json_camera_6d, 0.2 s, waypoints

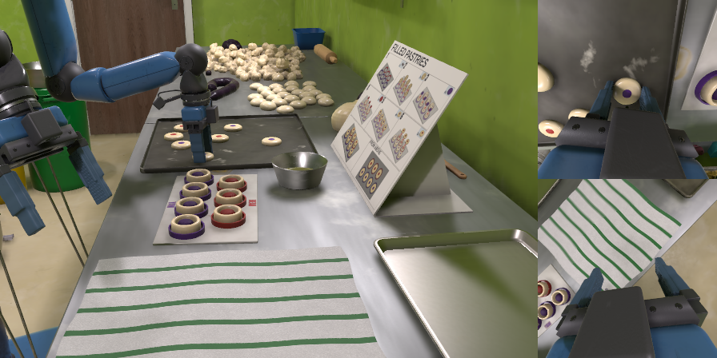R -249 34 697, 49 87 2, -53 32 -79, 94. L -158 -61 1350, 8 93 36, -18 36 -91, 49. Base. Camera 456, -1 -93 -37
{"right": {"position": [-0.249, 0.034, 0.697], "rotation": [0.694, -0.376, -0.614, -0.525, 0.320, -0.789], "gripper": 0.094}, "left": {"position": [-0.158, -0.061, 1.350], "rotation": [0.981, -0.008, -0.194, -0.178, 0.364, -0.914], "gripper": 0.049}, "base": [0.000, 0.000, 0.000]}

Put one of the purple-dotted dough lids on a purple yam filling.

{"right": {"position": [-0.249, 0.034, 0.697], "rotation": [0.694, -0.376, -0.614, -0.525, 0.320, -0.789], "gripper": 0.094}, "left": {"position": [-0.158, -0.062, 1.349], "rotation": [0.981, -0.009, -0.194, -0.178, 0.364, -0.914], "gripper": 0.048}, "base": [0.000, 0.000, 0.000]}
